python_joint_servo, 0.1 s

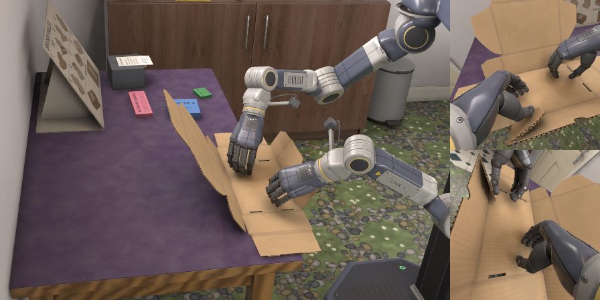R joints 23 49 -51 72 58 -74 -35, 563 -61 17, 0 0 -100, 47 88 0, 29, tips 15 23 123, 20 67 124, 4 68 124, -13 71 122, -28 73 110. L joints 26 17 -34 103 27 -73 26, 510 80 35, 2 -53 -85, -100 -4 0, 34, tips 15 -23 125, 21 -72 126, 4 -72 125, -13 -73 122, -28 -75 109. Torso joints 497. Base. Camera 968 1250 876, -21 -83 -51, -98 21 7
right.servo_j([0.399, 0.853, -0.888, 1.265, 1.017, -1.294, -0.618])
right.gripper.move(0.029)
right.move_thumb(0.015, 0.023, 0.123)
right.move_index(0.020, 0.067, 0.124)
right.move_middle(0.004, 0.068, 0.124)
right.move_ring(-0.013, 0.071, 0.122)
right.move_little(-0.028, 0.073, 0.110)
left.servo_j([0.462, 0.304, -0.593, 1.803, 0.478, -1.271, 0.459])
left.gripper.move(0.034)
left.move_thumb(0.015, -0.023, 0.125)
left.move_index(0.021, -0.072, 0.126)
left.move_middle(0.004, -0.072, 0.125)
left.move_ring(-0.013, -0.073, 0.122)
left.move_little(-0.028, -0.075, 0.109)
torso.move(0.497)
base.move(0.000, 0.000, 0.000)

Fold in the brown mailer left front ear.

right.servo_j([0.399, 0.829, -0.895, 1.244, 1.012, -1.268, -0.643])
right.gripper.move(0.014)
right.move_thumb(0.015, 0.030, 0.122)
right.move_index(0.021, 0.066, 0.124)
right.move_middle(0.004, 0.067, 0.124)
right.move_little(-0.028, 0.072, 0.110)
left.servo_j([0.463, 0.297, -0.592, 1.806, 0.482, -1.273, 0.450])
left.gripper.move(0.036)
left.move_thumb(0.016, -0.021, 0.125)
left.move_little(-0.027, -0.075, 0.109)
torso.move(0.496)
